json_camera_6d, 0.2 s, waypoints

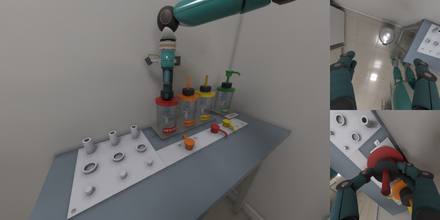R 9 -71 446, -1 92 39, 7 -39 92, 45, tips 0 -31 145, 12 31 146, -12 31 146. L -474 -57 -52, 0 91 41, 71 -28 64, 126, tips 0 75 145, 12 -74 147, -12 -74 147. Base. Head -45 24. Camera 296, 0 -91 -41
{"right": {"position": [0.009, -0.071, 0.446], "rotation": [-0.997, -0.035, 0.063, 0.072, -0.393, 0.917], "gripper": 0.045, "thumb": [0.000, -0.031, 0.145], "index": [0.012, 0.031, 0.146], "middle": [-0.012, 0.031, 0.146]}, "left": {"position": [-0.474, -0.057, -0.052], "rotation": [-0.703, -0.289, 0.650, 0.711, -0.284, 0.643], "gripper": 0.126, "thumb": [0.000, 0.075, 0.145], "index": [0.012, -0.074, 0.147], "middle": [-0.012, -0.074, 0.147]}, "base": [0.000, 0.000, 0.000], "head": [-0.779, 0.418]}

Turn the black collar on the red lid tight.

{"right": {"position": [0.009, -0.071, 0.446], "rotation": [-0.969, 0.093, -0.230, -0.248, -0.376, 0.893], "gripper": 0.055, "thumb": [0.000, -0.037, 0.145], "index": [0.012, 0.037, 0.147], "middle": [-0.012, 0.037, 0.146]}, "left": {"position": [-0.475, -0.057, -0.052], "rotation": [-0.703, -0.288, 0.650, 0.711, -0.284, 0.643], "gripper": 0.126, "thumb": [0.000, 0.075, 0.145], "index": [0.012, -0.074, 0.147], "middle": [-0.012, -0.074, 0.147]}, "base": [0.001, 0.000, 0.000], "head": [-0.777, 0.419]}
